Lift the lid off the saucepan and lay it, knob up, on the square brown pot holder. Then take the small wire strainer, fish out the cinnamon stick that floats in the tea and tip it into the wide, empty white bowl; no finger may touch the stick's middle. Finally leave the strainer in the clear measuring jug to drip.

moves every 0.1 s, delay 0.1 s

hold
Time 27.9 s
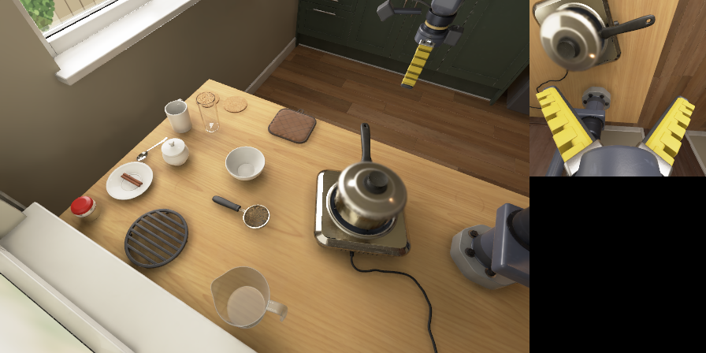C555 R579587377500600500548500588088e615529346

hold
Re504501505
hold
Re506503508
hold
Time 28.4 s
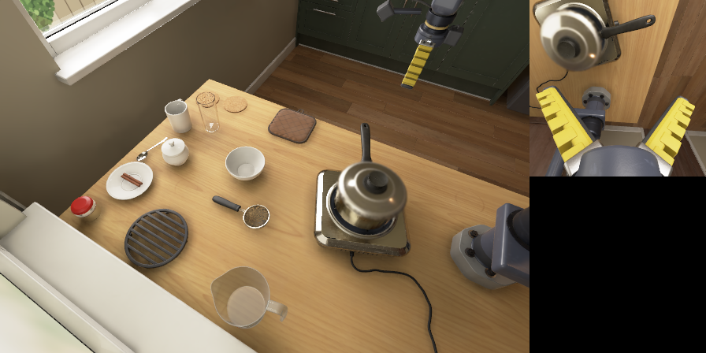C555 R579586377500600500548500588088e617529349

R500501500e505505508
Re506506509
hold
R500501500e503506505
Re504508507
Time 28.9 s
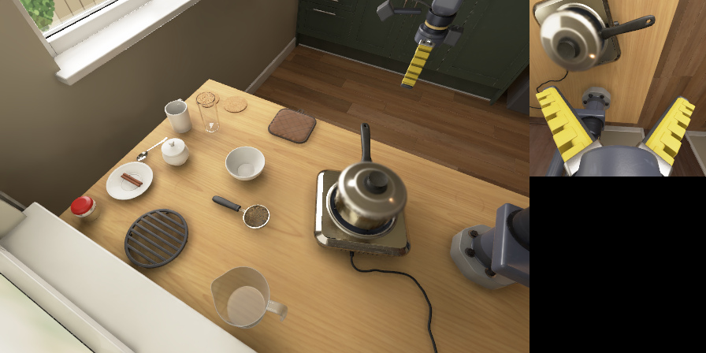C555 R578587377500600500548500588088e619532352

hold
Re503506504
Re503509505
R500501500
Re501508504
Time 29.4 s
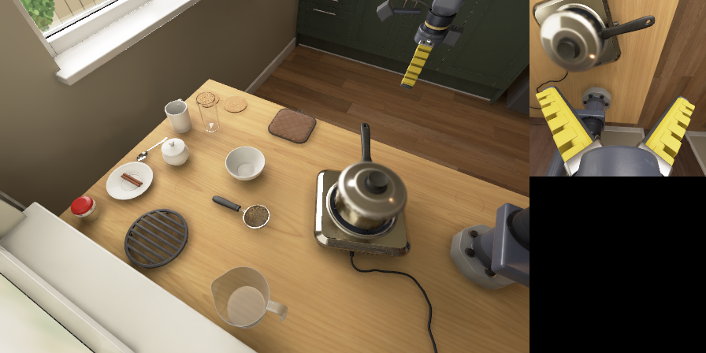C555 R579586377500600500548500588088e621536355

R501501500500501500480
R499505497501502501500
R498508494504504503500
R497511489507508506500
R496515484509511508500
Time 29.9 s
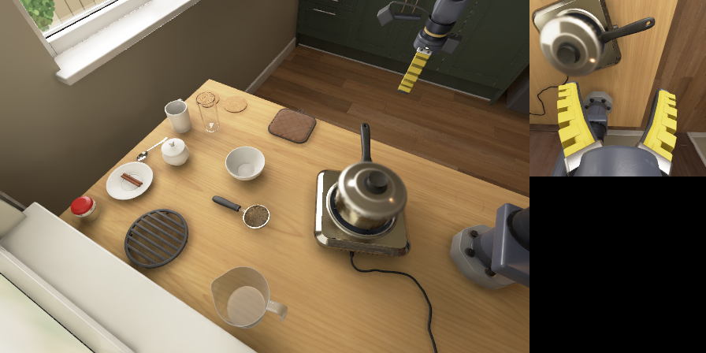C555 R578590374495600506554498584069e625538356

R496518482510512509500
R495519480511513510500
R495520479512515511500e508499481
R494523476513516513500e500496471
R494525475514516513500e491493461
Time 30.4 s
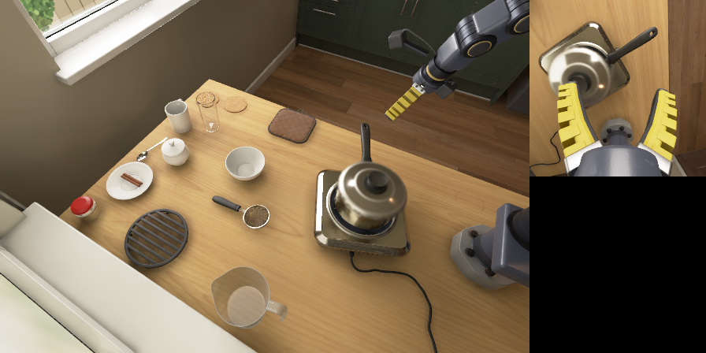C555 R575602362480592533577494564069e630537346

R496525477512515511500e484496458
R496523479511514511500e479499455
R495523478510513510500
R494526474509512509500
R494527473508510508500
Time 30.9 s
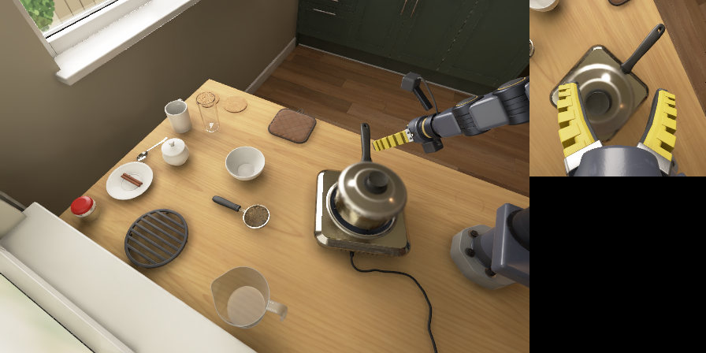C555 R573615351476580555590497544069e617538318

R495526475505507506500
R495521479502504503500
R497514485
R498509491500500500500
hold
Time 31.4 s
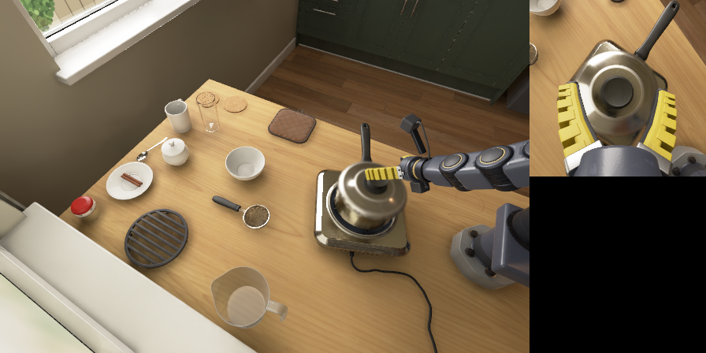C555 R571624341475575561593500537069e608546300

R500501499
hold
hold
R500503501
R500508503
R501514504
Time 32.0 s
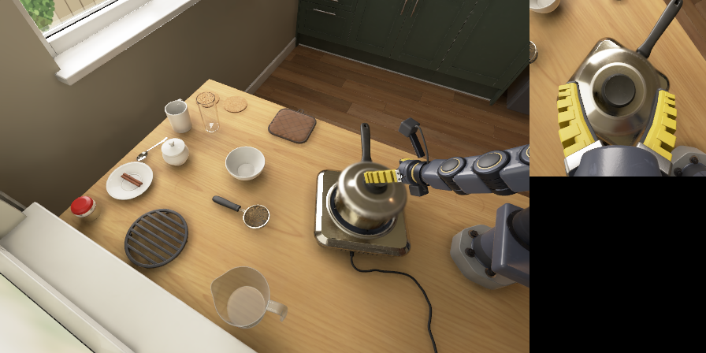C555 R571626341475576561593500538069e607547299

R501518505
R500521505
R500522505
R500520503
R500515501
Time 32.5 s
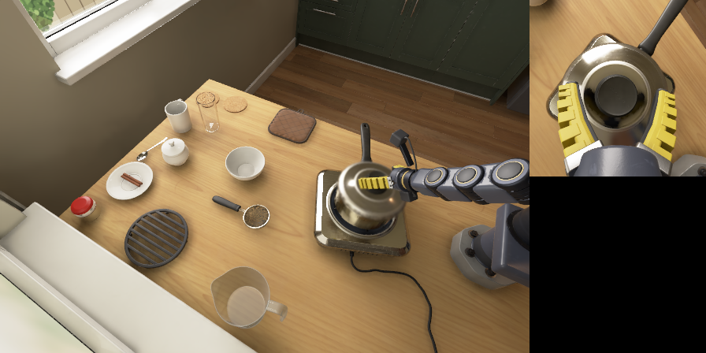C555 R571638344475575561593500537069e601558293

R500510500
R500506500
hold
hold
R500500500500500500460
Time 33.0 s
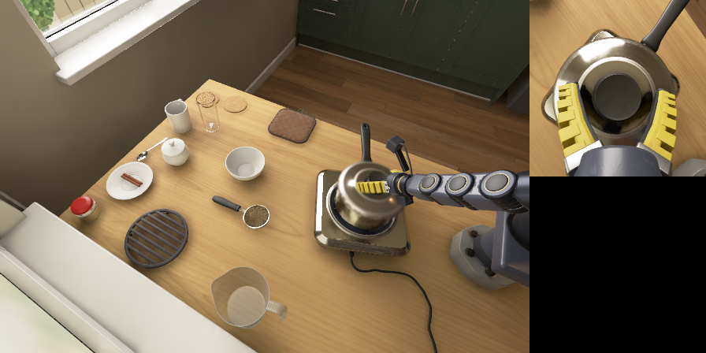C555 R571640344475575561593500537069e599562290

R500500500500500500460
R500500500500500500460
R500500500500500500460
R500500500500500500490
R500496500500500500490
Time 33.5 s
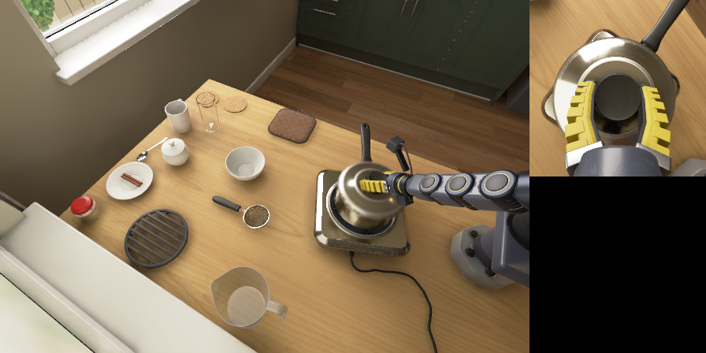C555 R571640344475575561593500537044e599562290

R499492501500500500490
R498485503
R498479504e509476521
R499476504
R498477503
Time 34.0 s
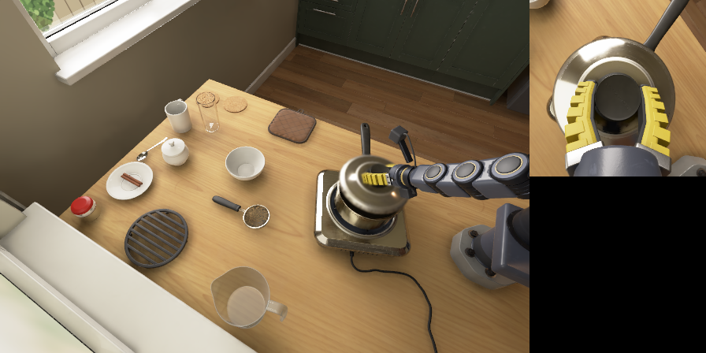C555 R570632345475576561593500538044e603552298

R498482503
R499489502
hold
R500498500
hold
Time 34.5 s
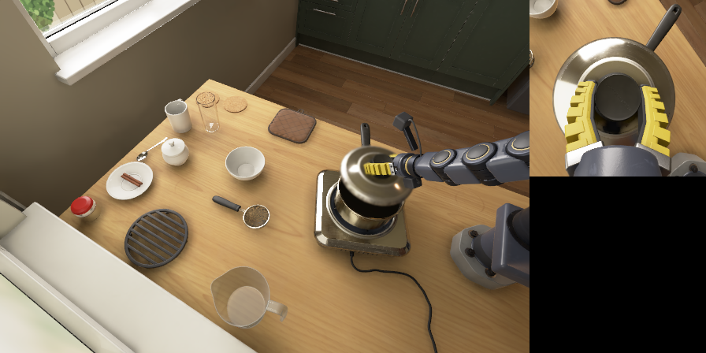C555 R570626346475575561593500538044e606547303

hold
R498500506500499500500
R495500513
R490500522500498500500
R486500530500496500500
R482500539500495500500
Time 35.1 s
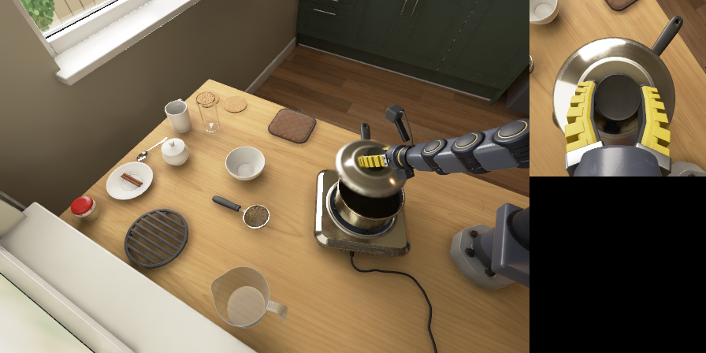C555 R566626355474576560591500541044e602549309

R480501545500494500500
R479501548501494500500
R478500548501494501500e489505547
R478500548500494501500e493505553
R479499548500494500500e497506555
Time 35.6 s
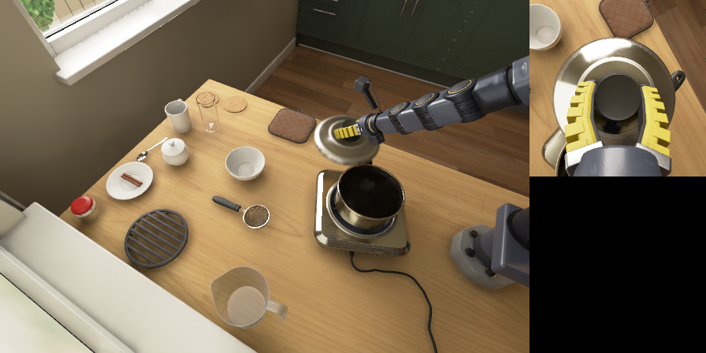C555 R554627380467576557586500550044e595551333

R478500548500494500500e499509555
R478499548501494501500e501513553
R479500548501494500500
R480501548500494500500
R481508545500495500500
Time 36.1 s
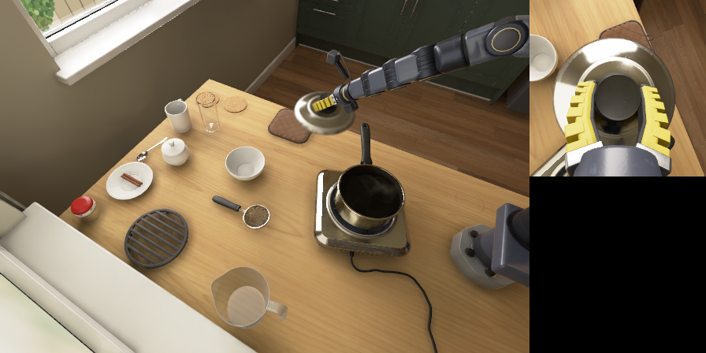C555 R542628406461576552580501560044e596560361

R483514542501495500500
R485523537500495499500
R486529534500495500500
R486534531501495500500
R486539529501495500500
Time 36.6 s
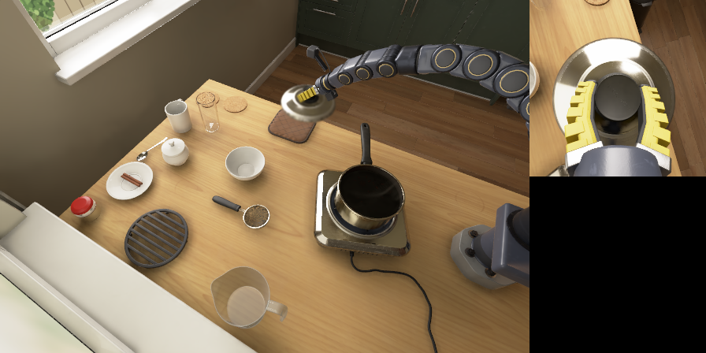C555 R534641426457576549575500566044e587579372

R487541525500496500500
R488541522500497501500
R490542518500497501500
R493541513
R495535508
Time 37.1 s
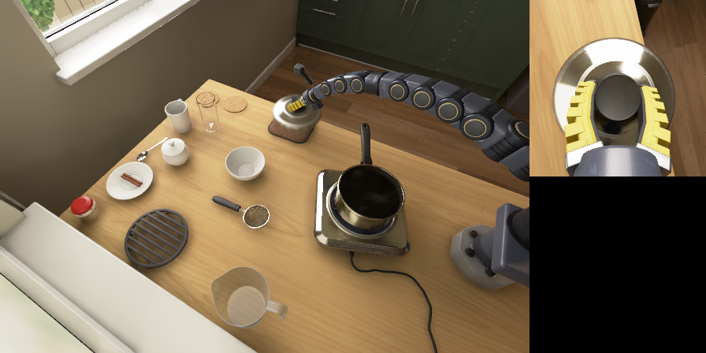C555 R528665438454576547571500570044e580603381

R496531504
R497522502
R500517501
R499508501
R499505500
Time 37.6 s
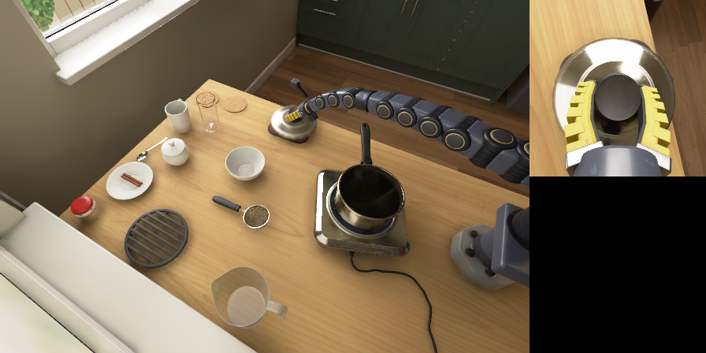C555 R527675439453575547571500570044e579615382

hold
hold
hold
R500500500500499500524
hold
hold
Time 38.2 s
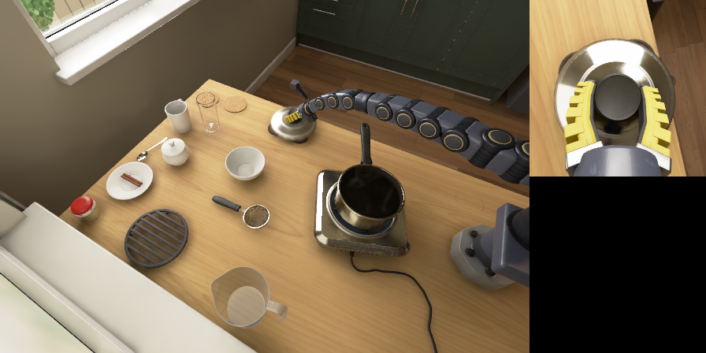C555 R527675439453575546570500571064e579616383

hold
R501498499
R501493498
R501486494500500499500
R501479488499500498500
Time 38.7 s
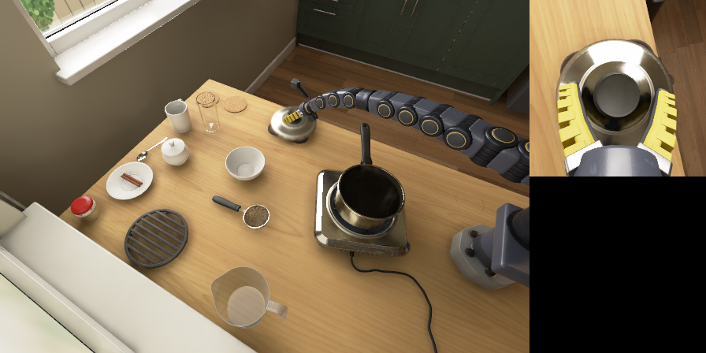C555 R528672438454575546570500571069e579612382

R499476478498498497500
R498477468497497496500
R495482459495496494475
R491487452494496493500
R489493448493495492500
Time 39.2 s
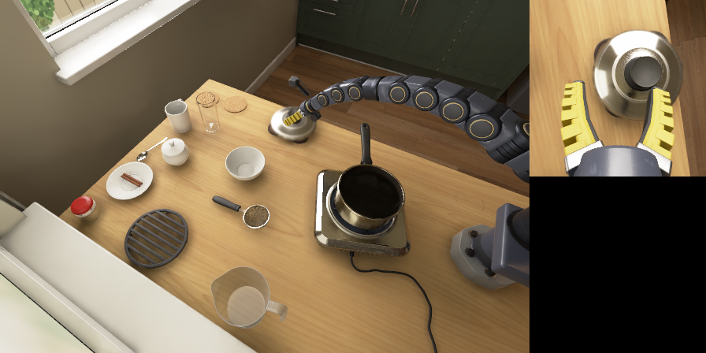C555 R526662419458582539566499575047e577594372

R487495446493494491500
R487497446493494490500
R487496446493494490500
R487497447493494491500
R486497445493494491500
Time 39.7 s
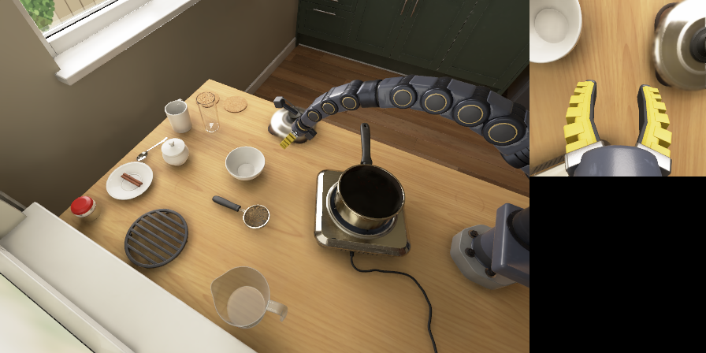C555 R519659390469592523557498582046e570586358

R487497447493495491500
R487498447494494491500
R487500447494495492500
R486503447495496493500
R487506452496497495500
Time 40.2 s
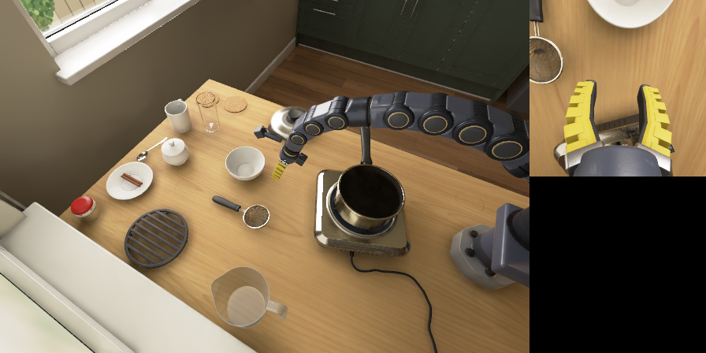C555 R513659361483598511549499587046e561585342

R487508458498498498500
R490508468499499499500
R493507478
R496505487
hold
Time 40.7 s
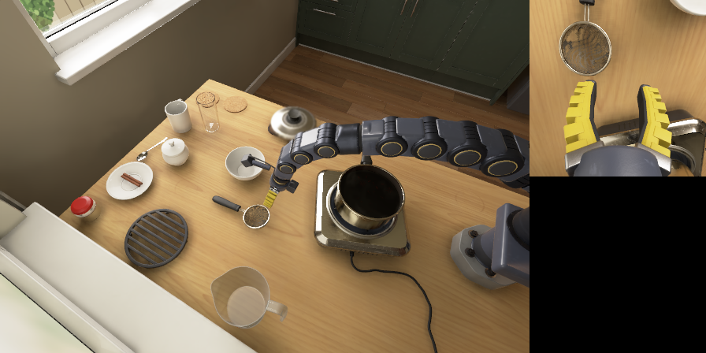C555 R508663346485598508547500588046e557589332

hold
R500500500
hold
R499502500
R497505501
R494510501500500501500
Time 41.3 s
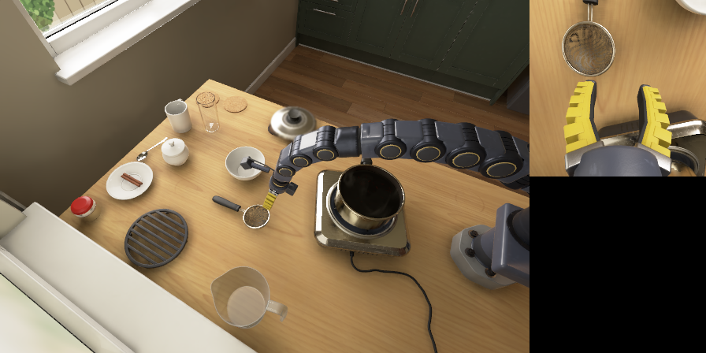C555 R507664345485598508547500588046e556590332

R491514501501500502500
R489518502
R488523502501499501500
R489524502501499501500
R492521502
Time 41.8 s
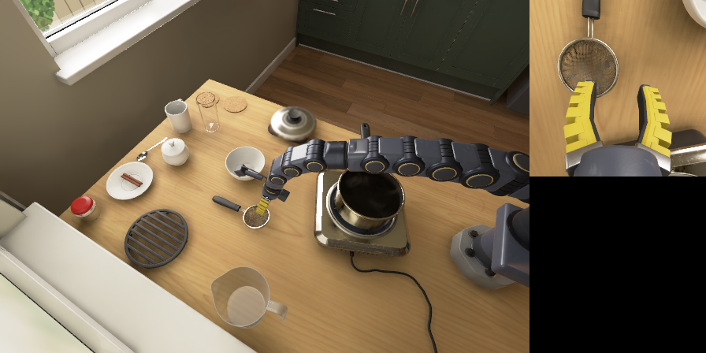C555 R502674346482598509546500589046e553603332

R495518501500500501500
R497514501
R499512501
R499507501
R499503500500500500460
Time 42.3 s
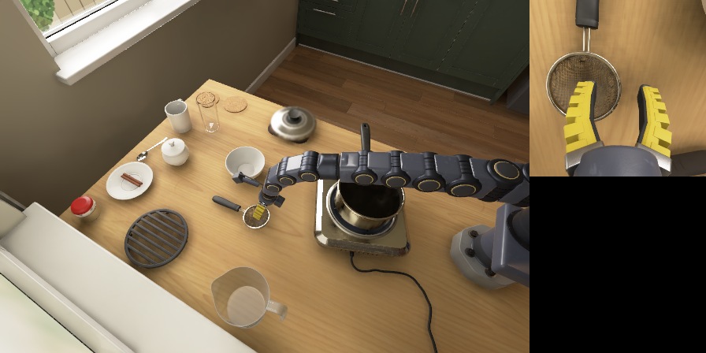C555 R500682347482598509546500589046e552612332

R499501500500500500460
R500501500500500500460
hold
hold
hold
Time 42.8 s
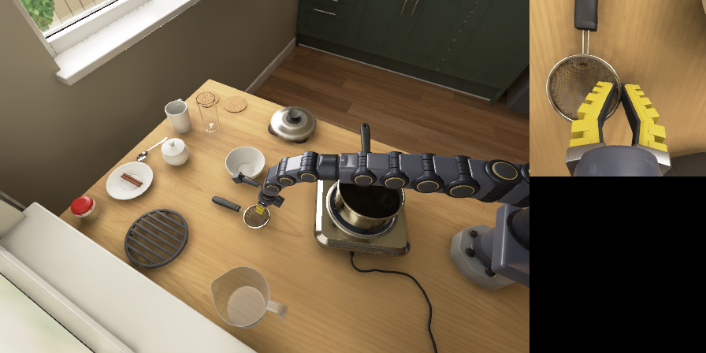C555 R500681347482598509546500589004e552612332

R501501498500501500500
R503499496500503500500
R506497493501508500500
R509497490501514500500
R513498485500520500500
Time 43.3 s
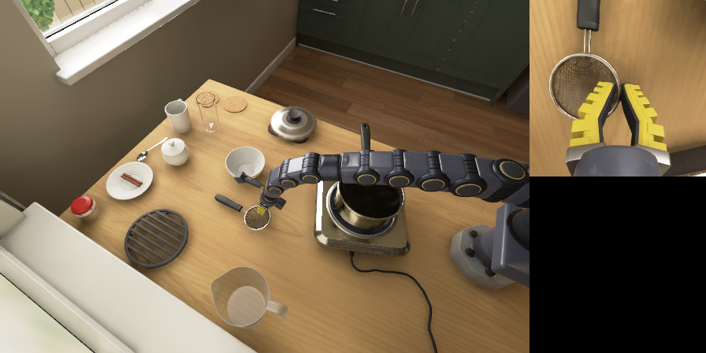C555 R503680344482598513560500580003e552607329

R517499481500525499500
R518499479500528499500
R518501478500530499500
R517501478500531500500
R515501478500530500500
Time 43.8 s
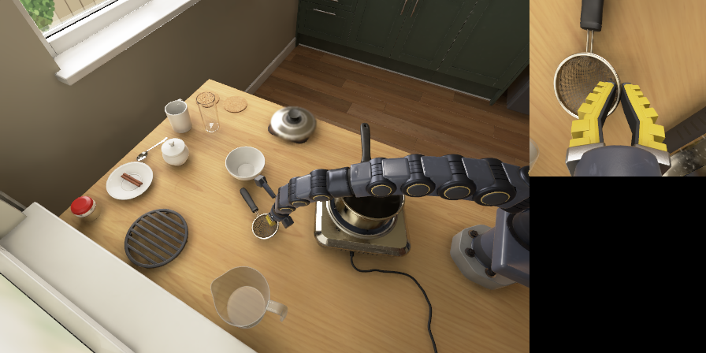C555 R512680333491598519590500543003e554601318

R513501479500530500500
R512501479500531500500
R511501480500531500500e502506479
R509502482500528499500
R507503484500524499500
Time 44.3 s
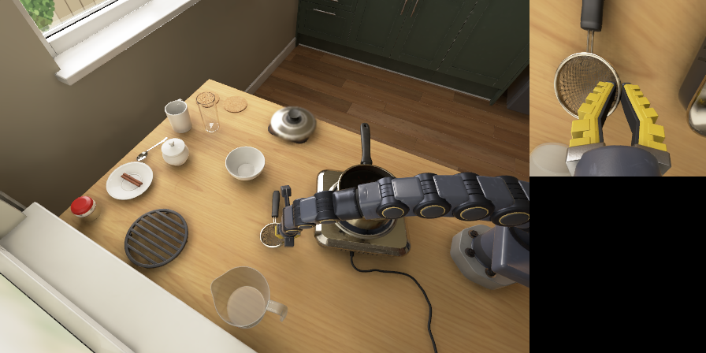C555 R518680323502598521599500488003e555601307

R505504487500519500500
R503504492500513500500
R502504496500507500500
R501504498499503500538
hold
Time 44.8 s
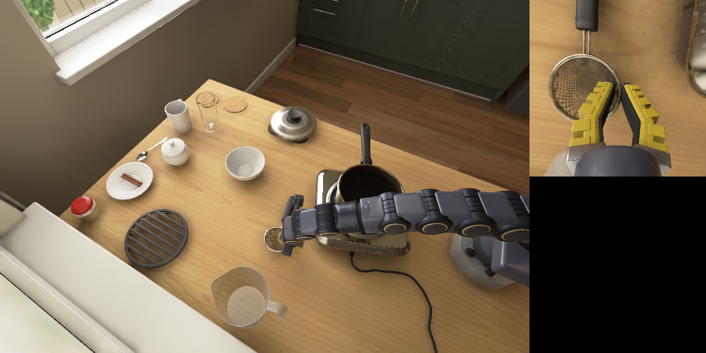C555 R520682318506598520594501467014e556604303

hold
hold
R500498500
R500494500499500500500
R500491502496500501500
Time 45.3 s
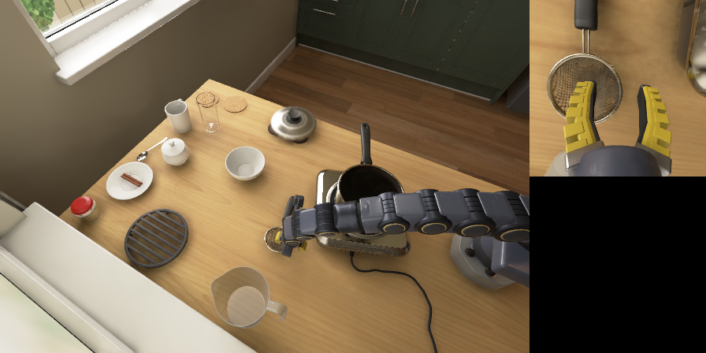C555 R520681318506598519594500467046e556603304

R500488506491500503500
R500488511486500505500
R499491517481500507500
R501498521477499507500
R500501524474499508500
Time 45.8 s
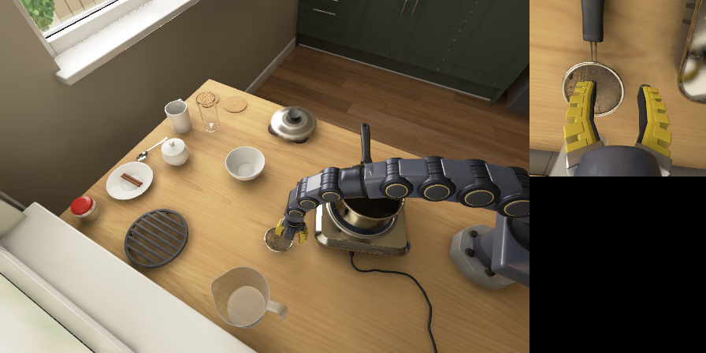C555 R520676325497599490595499468046e559596322

R500504526473500509500
R500506527472501510500
R501508525472500510500
R500509523473500510500
R500511520475500509500
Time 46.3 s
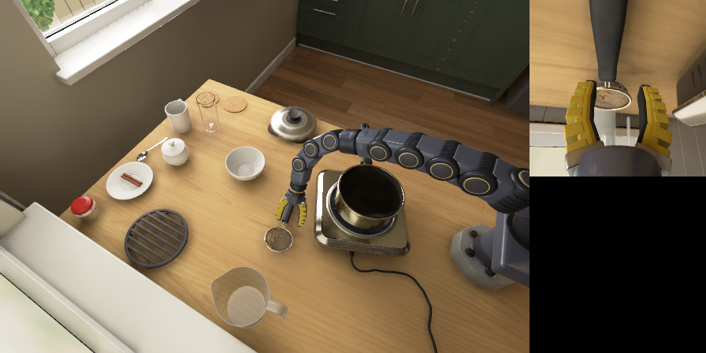C555 R520680340480577440594499467046e564611348

R499511517477500509500
R500509513482500507500e510539535
R501506508487500504500e508526526
R499502504492500503500e505516516
R500502501
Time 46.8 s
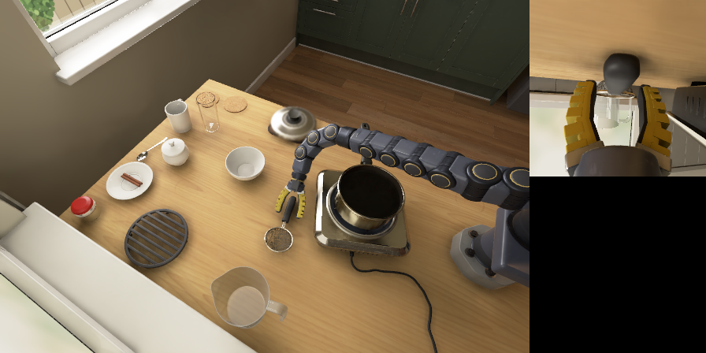C555 R519684345474558423595500468046e568629364

hold
hold
R500502500
R500505501e500503503
R500506502e501503505
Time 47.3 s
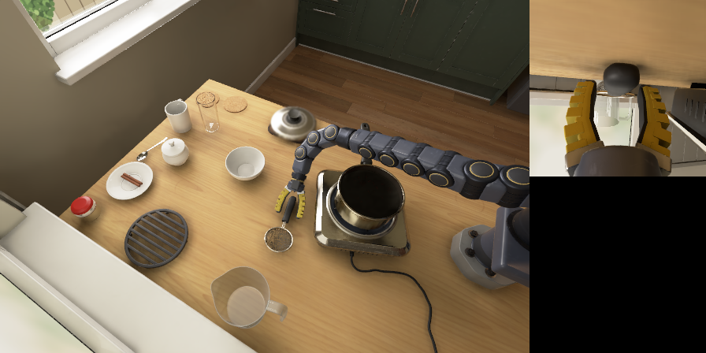C555 R519685345474557422595500468046e569631365

R500504503e501502505
R500503502
R500501501
hold
R500499500500500500460
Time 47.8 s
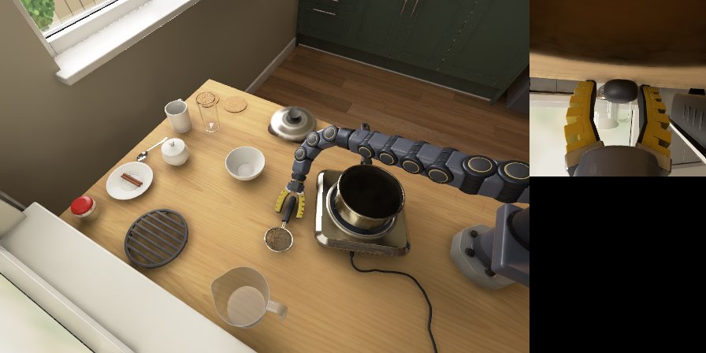C555 R520686346474557422595500468046e569632366

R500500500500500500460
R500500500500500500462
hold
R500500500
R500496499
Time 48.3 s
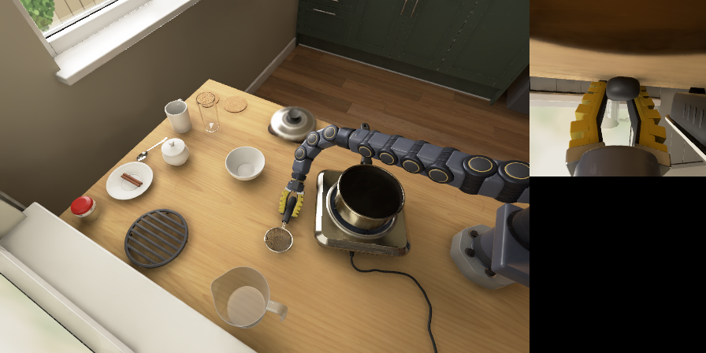C555 R520686346474557422595500468018e569631366

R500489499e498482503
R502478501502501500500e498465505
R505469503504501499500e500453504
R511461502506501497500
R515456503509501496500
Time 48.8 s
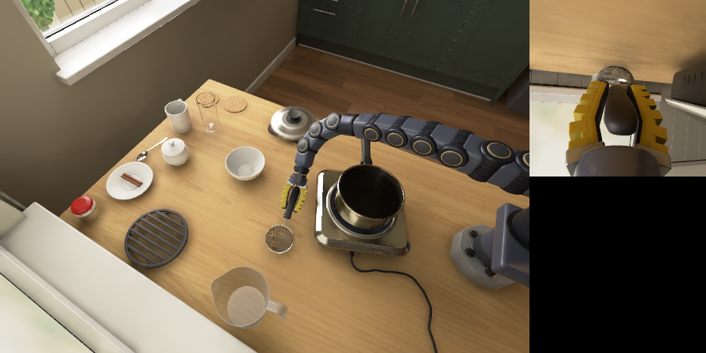C555 R522673347473562426594500466020e569611367

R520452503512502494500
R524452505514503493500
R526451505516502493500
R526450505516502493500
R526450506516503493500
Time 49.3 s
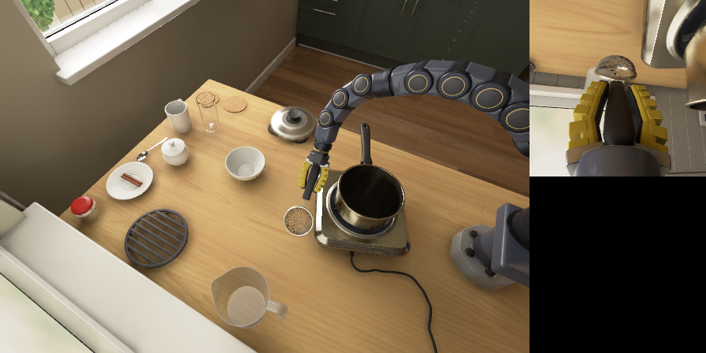C555 R536644349479584450592499461020e579574362

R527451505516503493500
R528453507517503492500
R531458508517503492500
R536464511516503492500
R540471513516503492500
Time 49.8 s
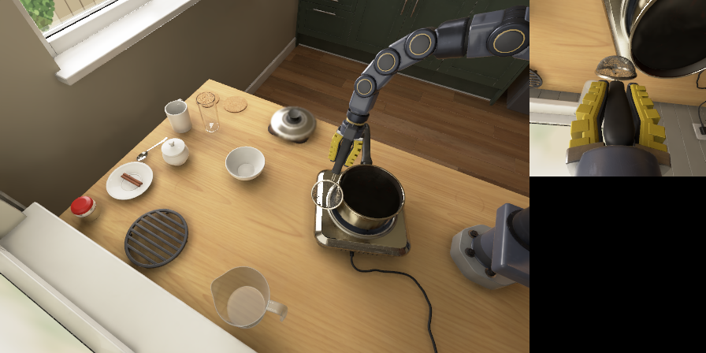C555 R551624354488596476590500456017e593548347

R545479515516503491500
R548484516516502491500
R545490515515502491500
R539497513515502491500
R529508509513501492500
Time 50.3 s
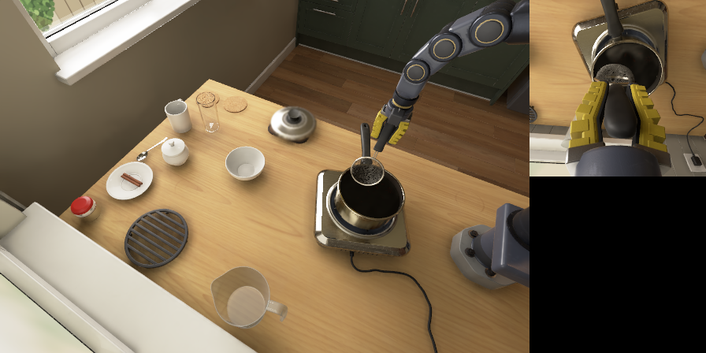C555 R575617362503600505588500452017e604539332

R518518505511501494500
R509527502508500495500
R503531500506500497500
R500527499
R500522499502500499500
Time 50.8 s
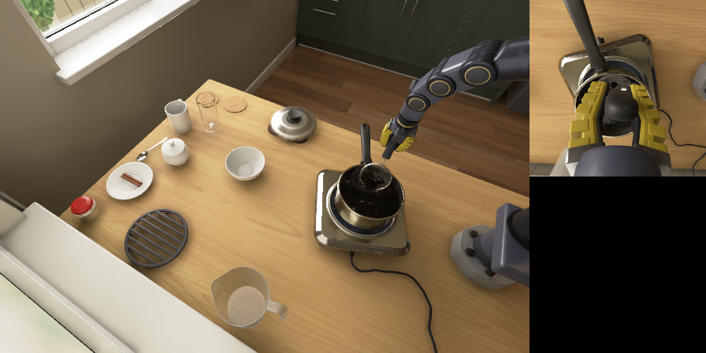C555 R581630363511598519587500452017e598547327

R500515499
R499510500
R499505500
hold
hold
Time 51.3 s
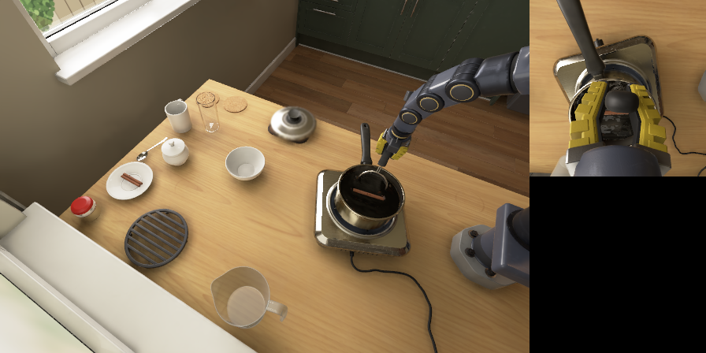C555 R580635363511597520587500452017e596550327

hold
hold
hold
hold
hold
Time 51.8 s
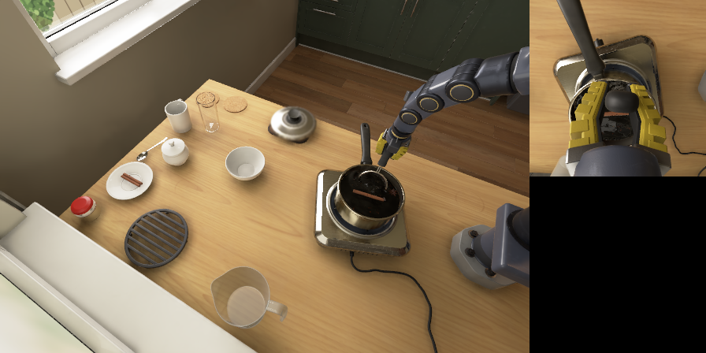C555 R580635363511597520587500452017e596550327

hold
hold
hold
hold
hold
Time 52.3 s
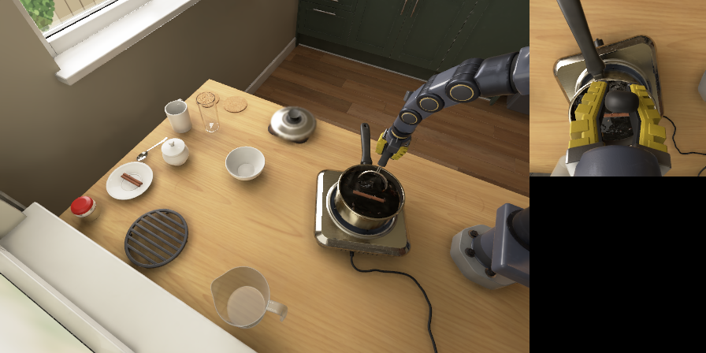C555 R580635363511597520587500452017e596550327

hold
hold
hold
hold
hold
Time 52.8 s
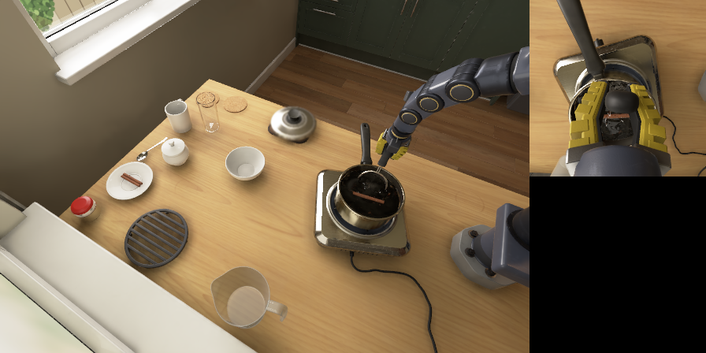C555 R580635363511597520587500452017e596550327

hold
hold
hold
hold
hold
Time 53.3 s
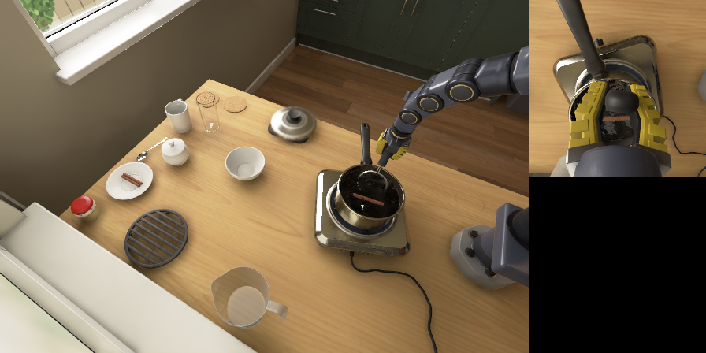C555 R580635363511597520587500452017e596550327

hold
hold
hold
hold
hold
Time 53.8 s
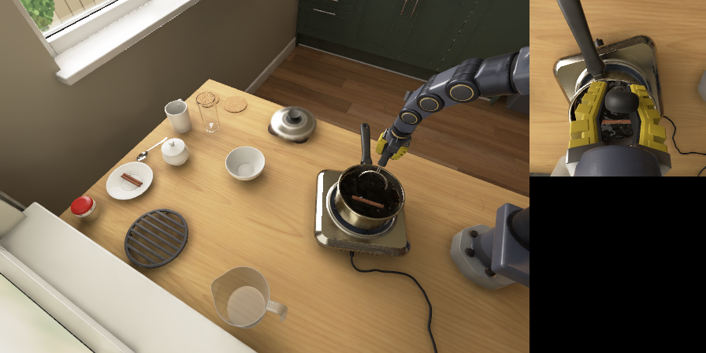C555 R580635363511597520587500452017e596550327

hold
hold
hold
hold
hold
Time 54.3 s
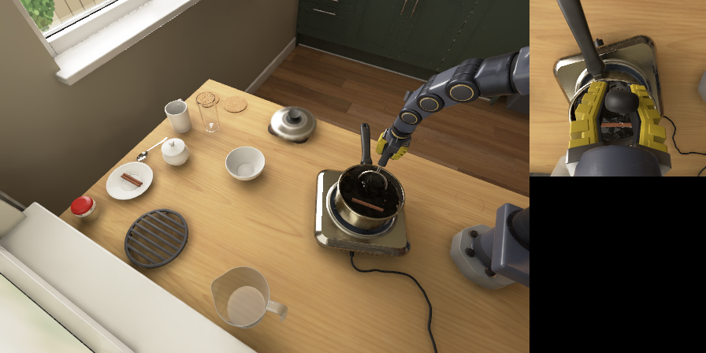C555 R580635363511597520587500452017e596550327

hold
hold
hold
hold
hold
